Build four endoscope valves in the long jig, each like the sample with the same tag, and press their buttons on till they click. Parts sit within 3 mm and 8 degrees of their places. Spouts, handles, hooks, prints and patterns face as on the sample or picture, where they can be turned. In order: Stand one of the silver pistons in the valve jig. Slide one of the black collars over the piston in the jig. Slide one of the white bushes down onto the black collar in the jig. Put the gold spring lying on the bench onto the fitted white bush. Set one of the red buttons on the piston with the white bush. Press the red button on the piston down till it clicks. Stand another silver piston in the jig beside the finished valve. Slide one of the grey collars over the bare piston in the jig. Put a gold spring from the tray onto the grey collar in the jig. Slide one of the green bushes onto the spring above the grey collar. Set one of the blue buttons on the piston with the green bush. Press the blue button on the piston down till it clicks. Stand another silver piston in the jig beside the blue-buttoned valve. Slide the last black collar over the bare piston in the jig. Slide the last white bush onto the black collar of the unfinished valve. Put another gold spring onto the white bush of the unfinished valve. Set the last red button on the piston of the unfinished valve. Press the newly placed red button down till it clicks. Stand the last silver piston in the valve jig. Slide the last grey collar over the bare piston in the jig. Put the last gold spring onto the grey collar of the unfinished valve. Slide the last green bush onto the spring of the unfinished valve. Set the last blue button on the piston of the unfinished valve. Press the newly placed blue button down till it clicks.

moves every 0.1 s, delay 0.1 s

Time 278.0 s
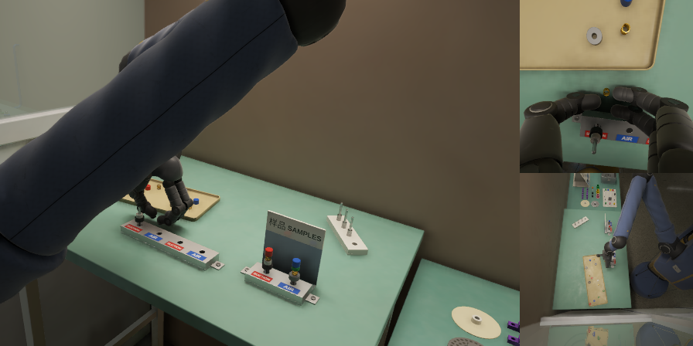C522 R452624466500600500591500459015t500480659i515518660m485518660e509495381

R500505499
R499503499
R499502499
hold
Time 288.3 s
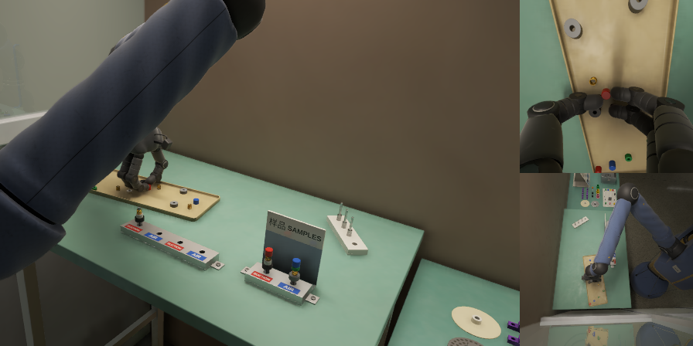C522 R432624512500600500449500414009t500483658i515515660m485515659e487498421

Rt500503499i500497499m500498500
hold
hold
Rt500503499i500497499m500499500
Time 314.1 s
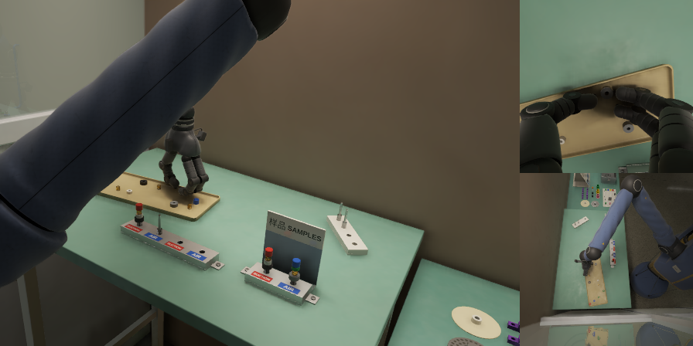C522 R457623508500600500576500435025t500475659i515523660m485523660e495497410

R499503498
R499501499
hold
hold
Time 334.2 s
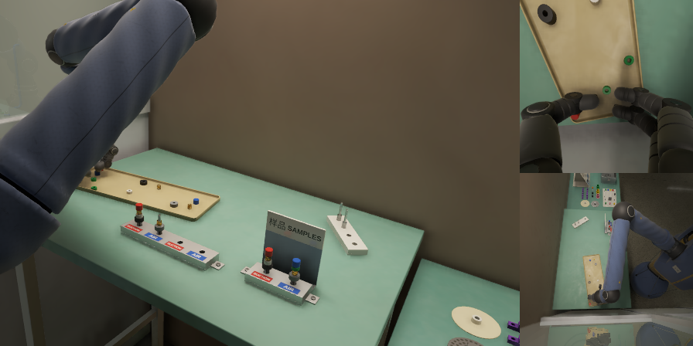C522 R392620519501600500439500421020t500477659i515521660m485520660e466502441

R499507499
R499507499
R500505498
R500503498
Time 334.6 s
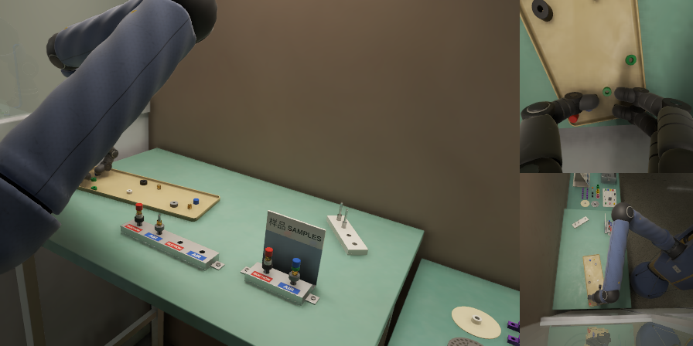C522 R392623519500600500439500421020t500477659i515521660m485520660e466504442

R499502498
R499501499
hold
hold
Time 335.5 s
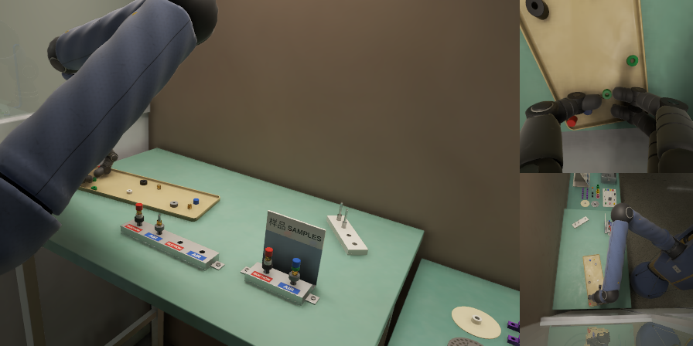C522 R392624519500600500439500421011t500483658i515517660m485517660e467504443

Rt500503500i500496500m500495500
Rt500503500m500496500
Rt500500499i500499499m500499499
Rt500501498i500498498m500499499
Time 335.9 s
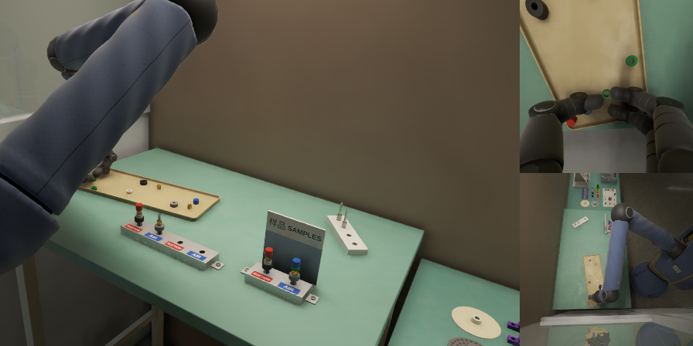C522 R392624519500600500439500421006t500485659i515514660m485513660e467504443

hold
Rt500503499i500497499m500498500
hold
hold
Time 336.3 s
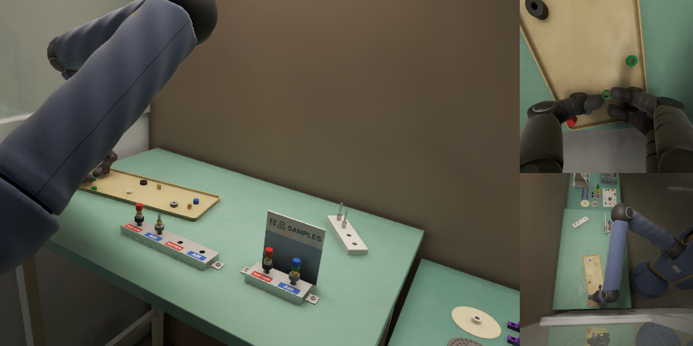C522 R392624519500600500439500421005t500485658i515514660m485511659e467504443

Ri500496499
R500495499
R500487499
R504481492
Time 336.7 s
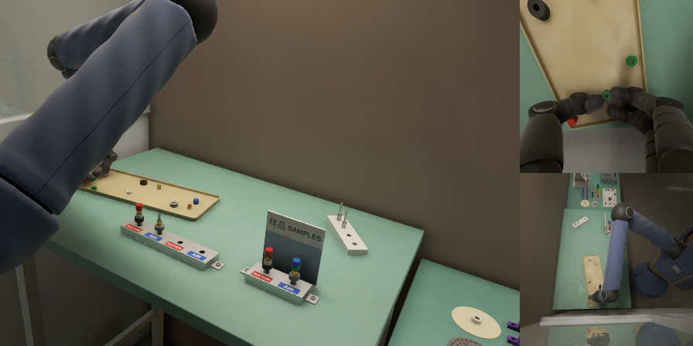C522 R392622519500600500439500421005t500485658i515514661m485511659e467503442

R512479481
R522479472500499500500
R529482464500498500500e538501472
R532485460500497500500
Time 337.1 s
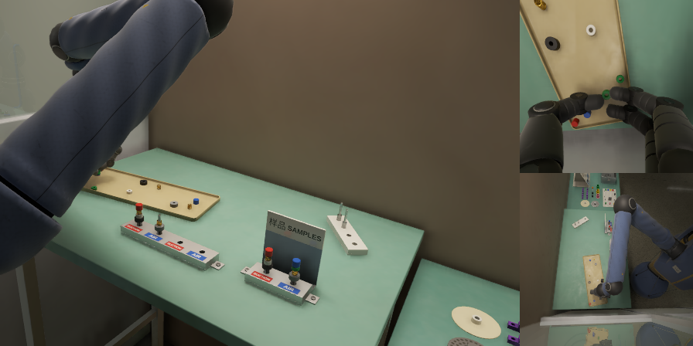C522 R401614508500600500440500420005t500485658i515514661m485511659e479500431

R533486459
R533486458499498500500
R533487458499497499500
R533488458499497499500e537513467
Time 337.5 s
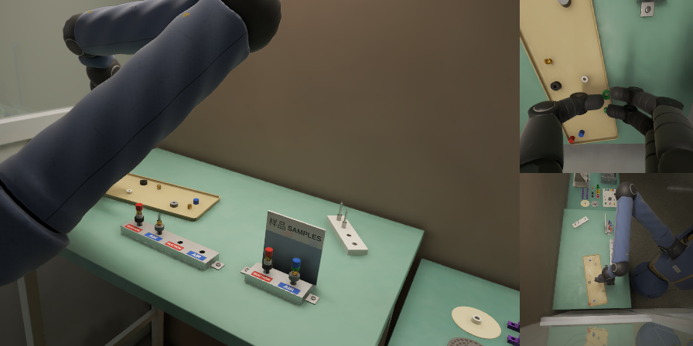C522 R417608490499600501443501418005t500485658i515514661m485511659e497503415

R533489458499498499500e538518467
R532490459499498499500
R530490461498498499500
R528492464498498499500e527516469
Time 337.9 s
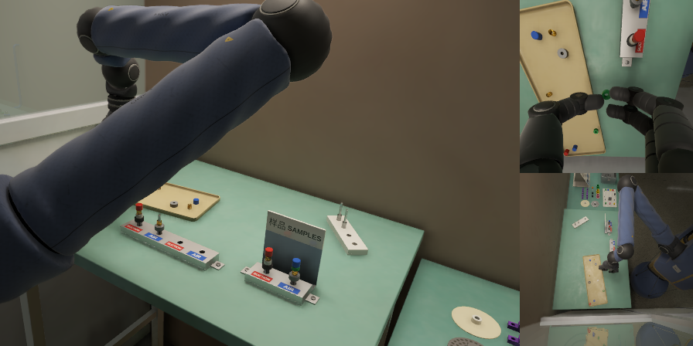C522 R432604473499600501446501416005t500485658i515514661m485511659e514511399

R525494468499498499500e521509467
R523496471499498499500i500495498m500499500e515501466
R522497471499498499500e512499465
R522500471e512502465
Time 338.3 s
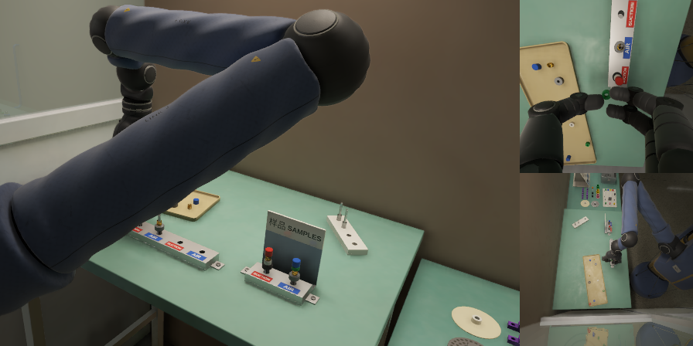C522 R443602460499600501449500414004t500485659i515514661m485510659e522513384

R522502472499499499500e512504466
R517505478499498499500e507499471
R512506485e501493477
R506504491e499494486
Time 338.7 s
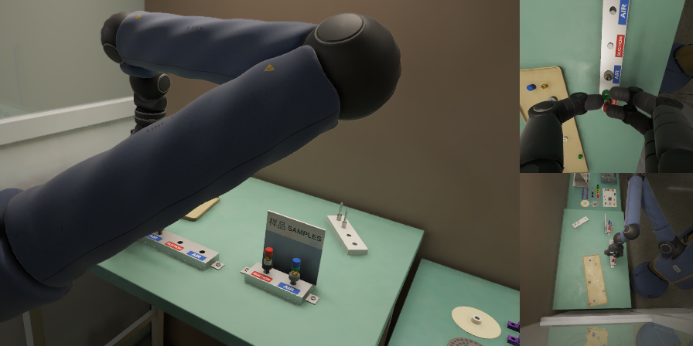C522 R451605451500600500450500413004t500485659i515514661m485510659e526512370

hold
R499499499
hold
hold
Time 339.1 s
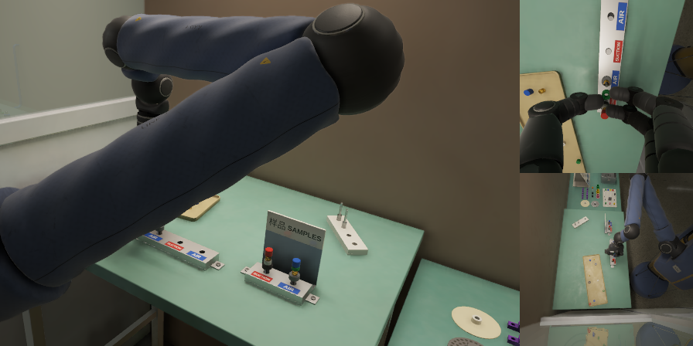C522 R452606450500600500450500413004t500485659i515514661m485510659e525511369

R502500497e502501495
R505502496e501499490
R505503496e500497490
R503503497e498496492
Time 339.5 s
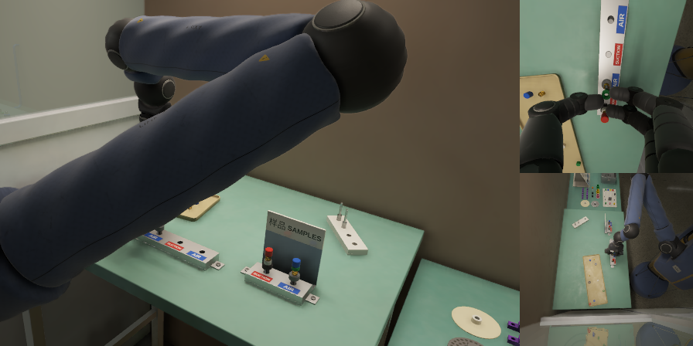C522 R454607449500600500450500413004t500485659i515514661m485510659e525510366

R501502498e497493493
R500501499e496492494
R499501499e495492495
R499501499e495492495
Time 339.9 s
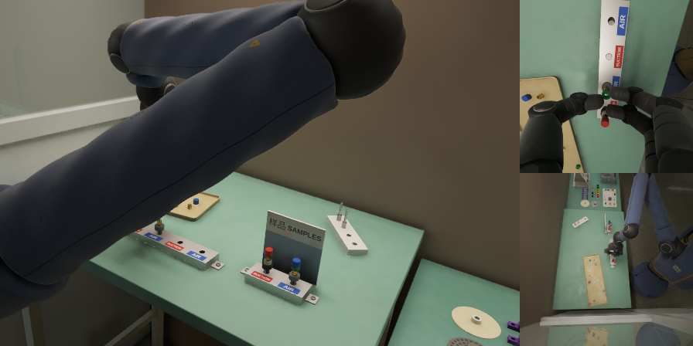C522 R454608449500600500450500413004t500485659i515514661m485510659e522505364

R498501499e495492496
R498501500e495492496
R499501499e494492495
Re495492495
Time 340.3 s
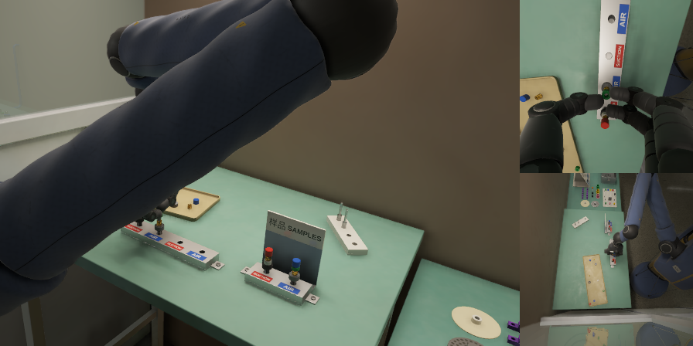C522 R454610449500600500450500413004t500485659i515514661m485510659e518500362

R500500499
hold
hold
hold
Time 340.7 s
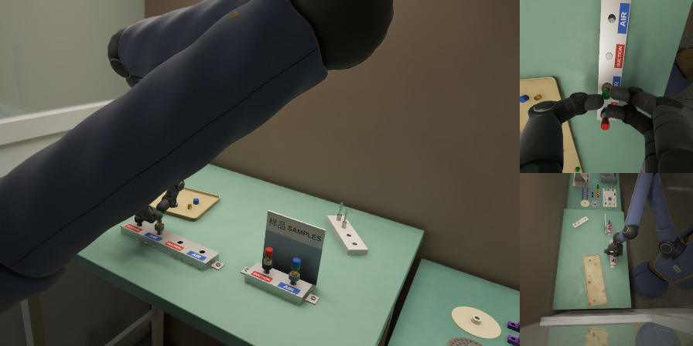C522 R454610449500600500450500413004t500485659i515514661m485510659e517498362

R499500498
R499503498
R499504499t500502499i500495497
R499502499
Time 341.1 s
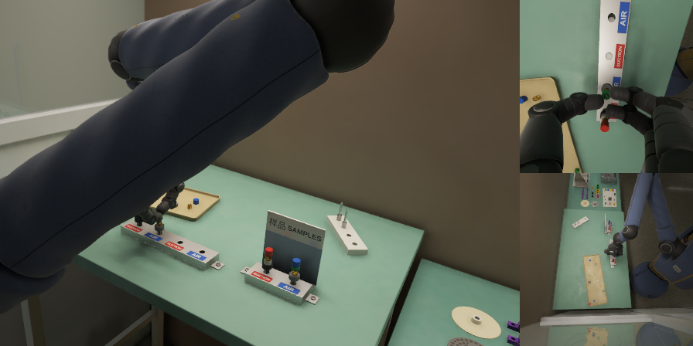C522 R454612449500600500450500413004t500485659i515514661m485510659e518499362

R499500499
hold
hold
Rt500501500i500497499
R499500499t500501500i500499500
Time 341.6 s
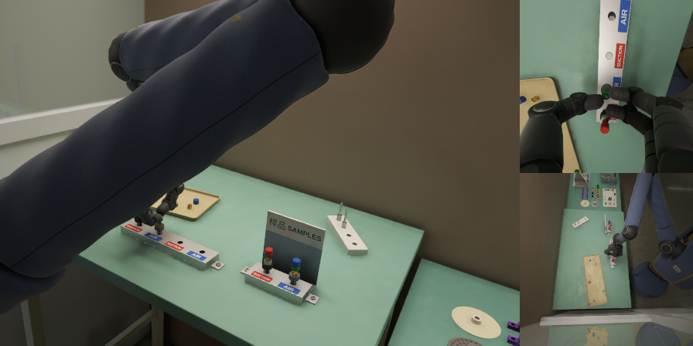C522 R454612449500600500450500413004t500484659i515513660m485510659e518499363

R499499499t500498500i500502500m500502500
R500496499t500497500i500503500m500503500
R500489500t500495500i500505500m500505500
R500482503500502500500t500494500i500507500m500509501
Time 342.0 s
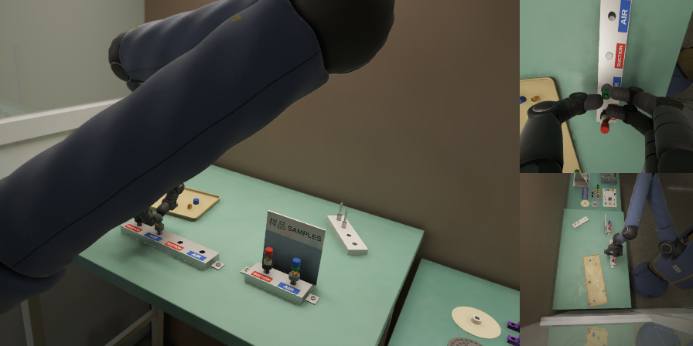C522 R454611449500600500450500413008t500482659i515515660m485512659e518499362

R504482516500507500500e492491504
R509487530500512500500m500506501
R512494540500515500500
R514501545501517500500
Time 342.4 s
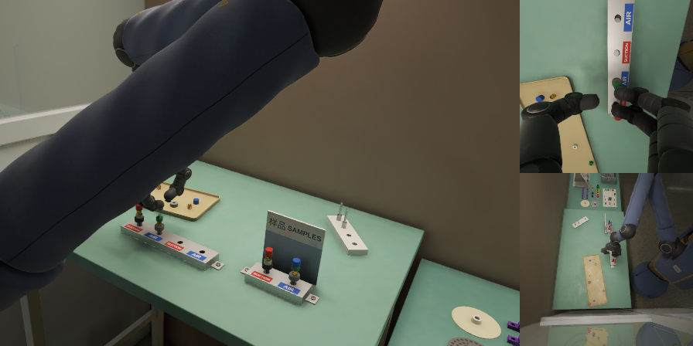C522 R457605459500600499439499421020t500477659i515521660m485520660e513495368

R514508545501517500500
R514512544501517500500
R514515543501517499500
R513517542501516499500
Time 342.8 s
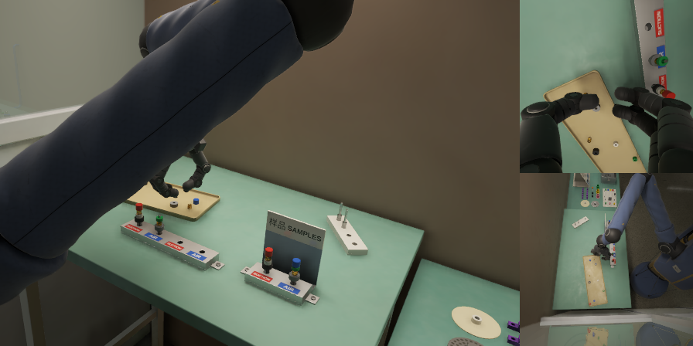C522 R463609480499600499421499439021t500477659i515521660m485521660e509497385

R511517538501514500500
R509516531502512500500
R506514519502508499500
R503511509501504499500
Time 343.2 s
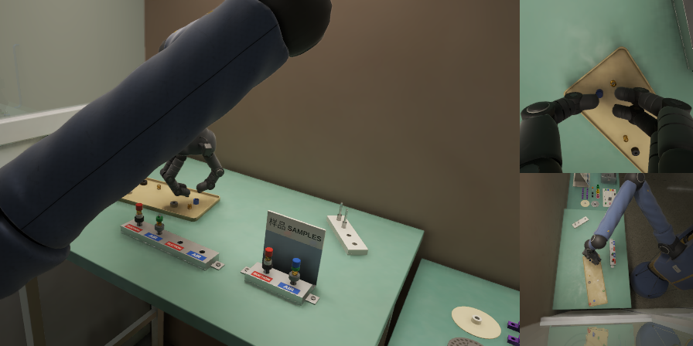C522 R468618496500600499410499456021t500477659i515521660m485521660e507501397

R500506503501502500500
hold
hold
hold
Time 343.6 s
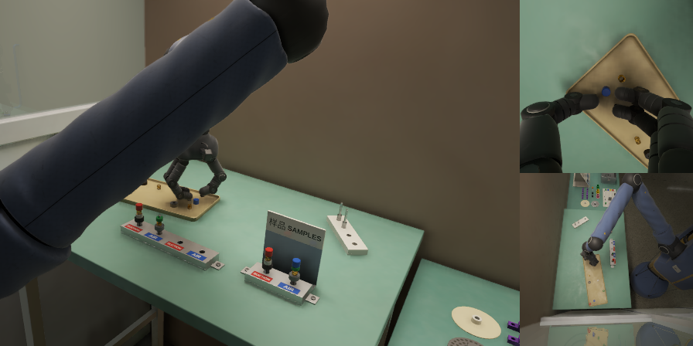C522 R468620497500600499409500459021t500477659i515521660m485521660e508502398

R499501499
R500503500
R500504500
R499503499
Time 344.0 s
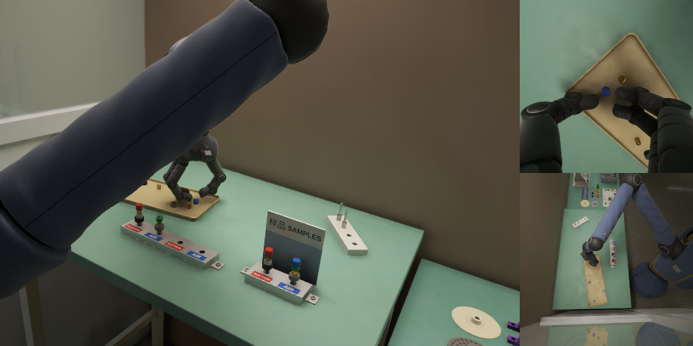C522 R468622498500600500409500459021t500477659i515521660m485521660e508503399

R499503499
R499503499
hold
hold
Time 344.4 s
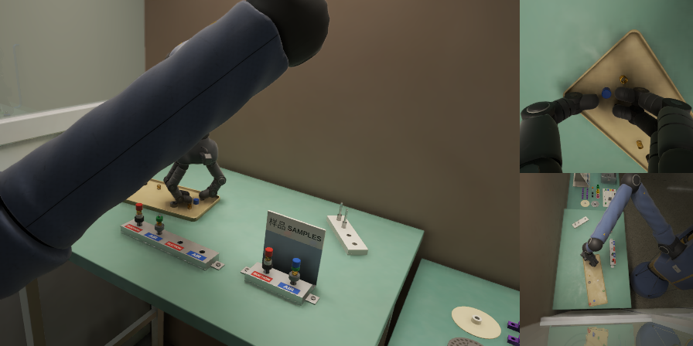C522 R468624498500600500409500459021t500477659i515521660m485521660e508503399

hold
R500498498t500507500i500494500m500495500
hold
R500499498m500495500
Rt500504500i500494500m500495500
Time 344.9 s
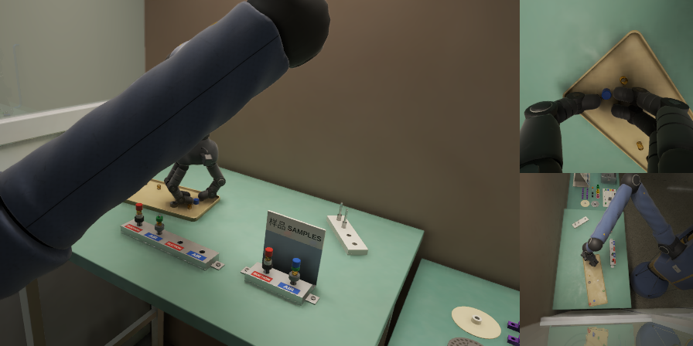C522 R468624498500600500409500459011t500483659i515517661m485517660e509503399

Rt500499499i500499499m500499499
Rt500500499i500498499m500499499
Rt500501498i500498498m500499499
Rm500499499
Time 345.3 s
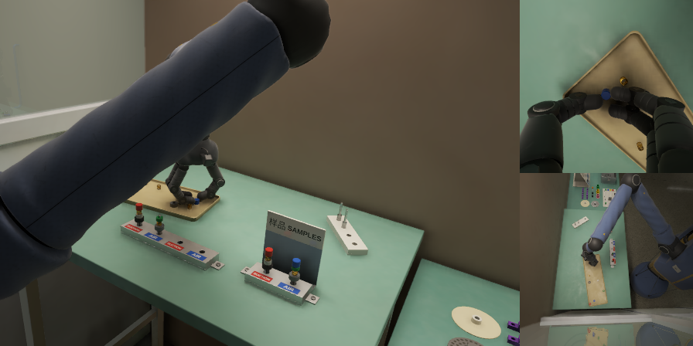C522 R468624498500600500409500459009t500483658i515515660m485514659e509504399

Rt500503499i500497499m500498500
Rt500503499m500498499
hold
Ri500496499
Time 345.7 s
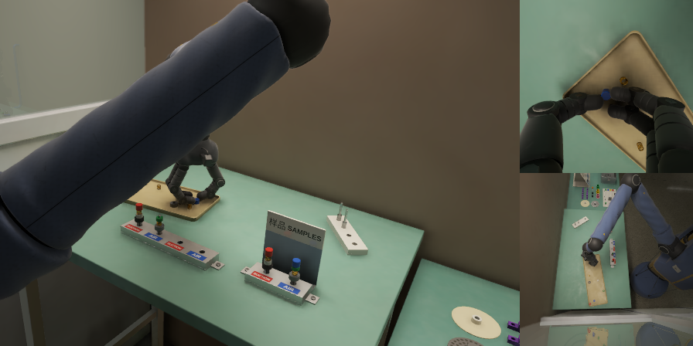C522 R468624498500600500409500459006t500484658i515515660m485513659e509504399

R499497499m500499500
R499491499
R499483497500499500500t500503499
R496477489500496500500m500499500
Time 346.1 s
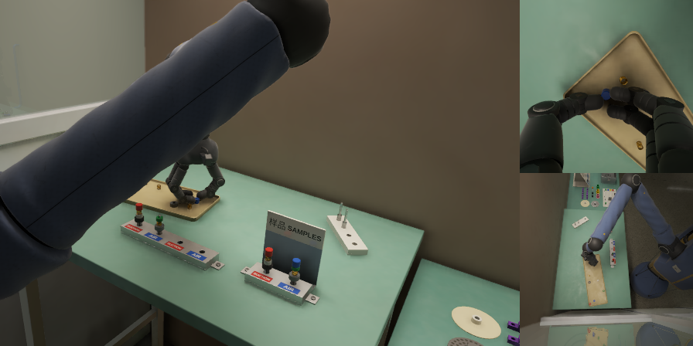C522 R468622497500600500409500458006t500484658i515514660m485512659e508502398

R492474479501493500500
R487476467500488500500
R484478458500484499500
R482481454500483499500
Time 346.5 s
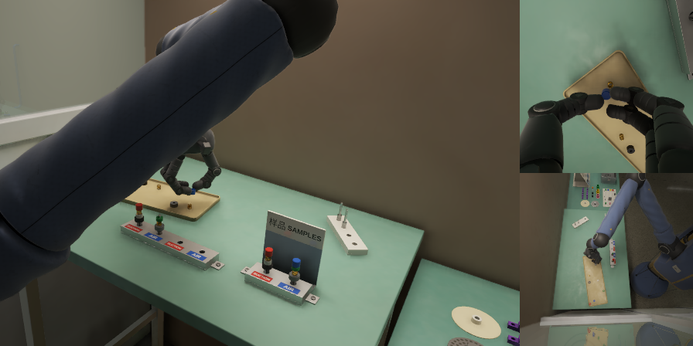C522 R465612486500600500416500446005t500485658i515514660m485511658e510497385

R481483453499483500500
R482485453499482500500e504494467
R482488453499482500500e504495467
R483491456499484500500
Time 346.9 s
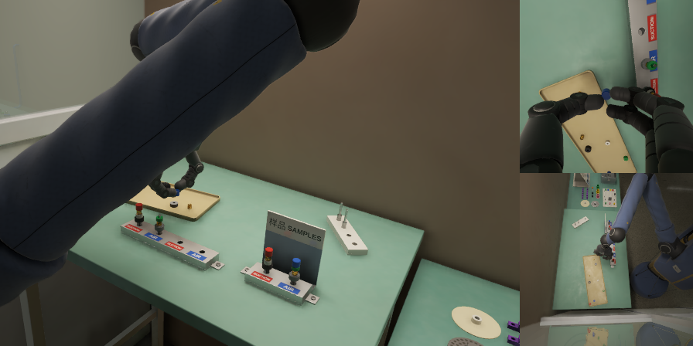C522 R457605466501600501433501425005t500485658i515514660m485511658e512494369

R485495462498486500500
R489501472498489501500
R492505482499493501500
R496504491
